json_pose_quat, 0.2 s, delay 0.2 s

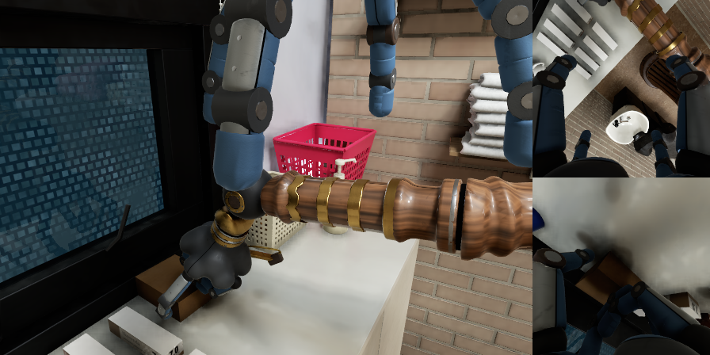R 950 122 1117, 50 -2 -87, 4 100 0, 125, tips 0 -75 179, -26 0 110, 0 70 179, 15 0 140. L 615 288 1518, 0 0 -100, 0 -100 0, 195, tips 0 110 179, 110 0 179, 0 -110 179, -110 0 179. Camera 522 516 1561, 52 -78 -34, -83 -55 0
{"right": {"position": [0.950, 0.122, 1.117], "rotation": [0.258, 0.020, 0.966, -0.006], "gripper": 0.125, "thumb": [0.000, -0.075, 0.179], "index": [-0.026, 0.000, 0.110], "middle": [0.000, 0.070, 0.179], "ring": [0.015, 0.000, 0.140]}, "left": {"position": [0.615, 0.288, 1.518], "rotation": [0.000, 1.000, 0.000, -0.001], "gripper": 0.195, "thumb": [0.000, 0.110, 0.179], "index": [0.110, 0.000, 0.179], "middle": [0.000, -0.110, 0.179], "ring": [-0.110, 0.000, 0.179]}}

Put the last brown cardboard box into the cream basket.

{"right": {"position": [0.950, 0.122, 1.118], "gripper": 0.114, "thumb": [0.000, -0.067, 0.182], "index": [-0.026, 0.000, 0.114], "middle": [0.000, 0.065, 0.181], "ring": [0.018, 0.000, 0.134]}}
